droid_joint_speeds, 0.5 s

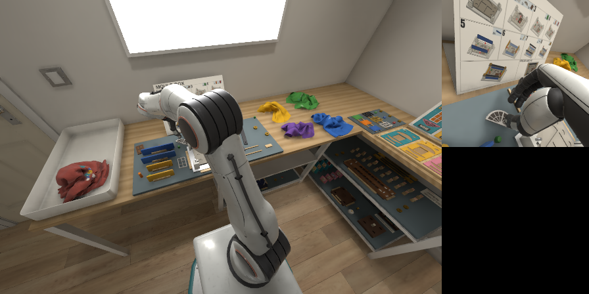R joints -21 27 89 -62 70 75, 702 117 83, 0 0 -100, 61 -79 0, 26, tips 21 43 177, 33 89 178, 9 90 178, -14 57 94, -30 55 85. Torso joints 403. Base. Camera 16 131 669, 64 -23 -74, -34 -94 0

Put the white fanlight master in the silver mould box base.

[-0.01, -0.01, 0.03, -0.01, -0.01, 0.04, 0.82, 0.000, 0.000, 0.000, 0.000, 0.000, 0.000, 0.000, 0.000, 0.000, 0.000, 0.000, 0.000, 0.000, 0.000, 0.000, 0.000, 0.000, 0.000, 0.000]
